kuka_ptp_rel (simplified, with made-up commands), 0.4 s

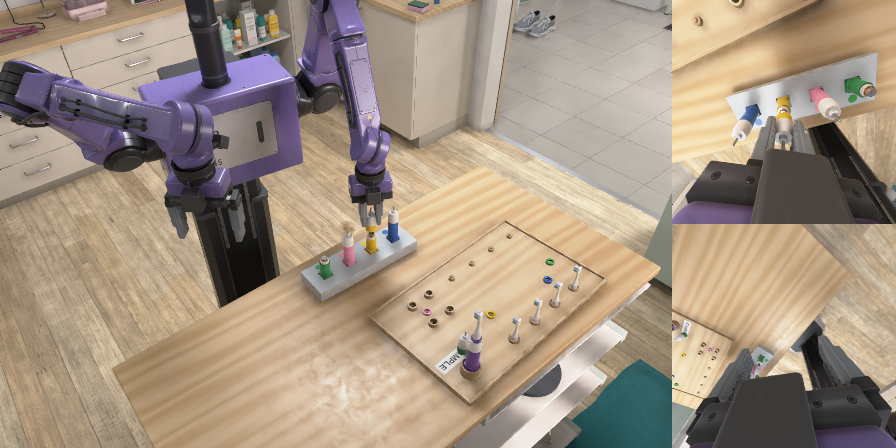R joints 152 28 46 94 109 104 -137, 475 -159 366, 0 0 -100, -57 -82 0, 94. L joints 165 1 3 137 4 -33 -4, 357 232 137, 0 0 -100, -33 -95 0, 25. Torso joints 787. Base. Camera 1244 -270 1004, -69 32 -65, 46 89 -5

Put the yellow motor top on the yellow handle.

R: PTP_REL {A1 -0.10, A2 -0.16, A3 0.04, A4 -0.15, A5 0.03, A6 0.02, A7 0.00}
L: PTP_REL {A1 -1.30, A2 -2.89, A3 -0.80, A4 -0.13, A5 6.01, A6 1.20, A7 8.99}
L: GRIP(0.0)
